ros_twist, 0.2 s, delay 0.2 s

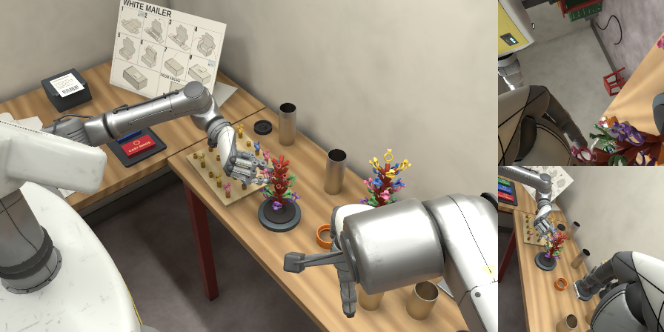R 387 -196 389, 0 0 -100, 71 70 0, 104, tips 9 -10 133, 25 112 135, 7 113 135, -11 113 131. L 578 189 145, 53 -80 -30, 82 57 -6, 7, tips 16 -35 134, 17 -68 135, 7 -49 69, -11 -45 62. Base. Camera 69 -405 960, 43 56 -71, 77 -64 -3

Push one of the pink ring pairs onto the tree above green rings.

right_twist: {linear: {x: 0.000, y: 0.000, z: 0.000}, angular: {x: 0.00, y: 0.00, z: 0.00}}
right_gripper: {position: 0.104}
right_thumb: {thumb_x: 0.000, thumb_y: 0.000, thumb_z: 0.000}
right_index: {index_x: 0.000, index_y: 0.000, index_z: 0.000}
right_middle: {middle_x: 0.000, middle_y: 0.000, middle_z: 0.000}
right_ring: {ring_x: 0.000, ring_y: 0.000, ring_z: 0.000}
left_twist: {linear: {x: 0.000, y: 0.000, z: 0.000}, angular: {x: 0.00, y: 0.00, z: 0.00}}
left_gripper: {position: 0.008}
left_thumb: {thumb_x: 0.000, thumb_y: 0.022, thumb_z: 0.004}
left_index: {index_x: -0.001, index_y: -0.025, index_z: 0.005}
left_middle: {middle_x: 0.000, middle_y: 0.000, middle_z: 0.000}
left_ring: {ring_x: 0.000, ring_y: 0.000, ring_z: 0.000}
cmd_vel: {linear: {x: 0.000, y: 0.000}, angular: {z: 0.00}}
